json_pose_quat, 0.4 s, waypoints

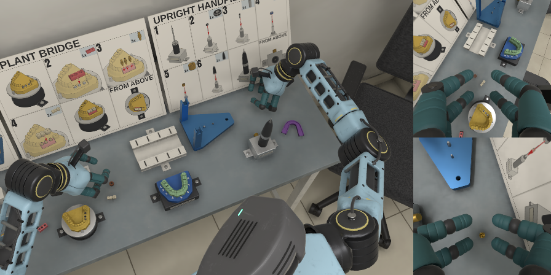R 587 -322 843, 13 45 -89, 97 -26 1, 23, tips 19 -19 109, 19 20 109, -19 20 109, -19 -20 109. L 457 182 1001, 25 -52 -82, -90 -43 0, 24, tips 19 20 131, 19 -20 131, -19 -20 131, -19 20 131. Base. Camera -30 177 2032, 41 -23 -88, -40 -92 6
{"right": {"position": [0.587, -0.322, 0.843], "rotation": [0.142, -0.770, -0.591, -0.192], "gripper": 0.023, "thumb": [0.019, -0.019, 0.109], "index": [0.019, 0.020, 0.109], "middle": [-0.019, 0.020, 0.109], "ring": [-0.019, -0.020, 0.109]}, "left": {"position": [0.457, 0.182, 1.001], "rotation": [0.161, 0.806, -0.510, 0.254], "gripper": 0.024, "thumb": [0.019, 0.020, 0.131], "index": [0.019, -0.020, 0.131], "middle": [-0.019, -0.020, 0.131], "ring": [-0.019, 0.020, 0.131]}, "base": [0.000, 0.000, 0.000]}

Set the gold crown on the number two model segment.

{"right": {"position": [0.585, -0.322, 0.807], "rotation": [0.138, -0.749, -0.627, -0.165], "gripper": 0.017, "thumb": [0.019, -0.017, 0.108], "index": [0.019, 0.017, 0.109], "middle": [-0.019, 0.017, 0.110], "ring": [-0.019, -0.017, 0.109]}, "left": {"rotation": [0.161, 0.806, -0.510, 0.255], "thumb": [0.019, 0.021, 0.131], "middle": [-0.019, -0.021, 0.131]}}
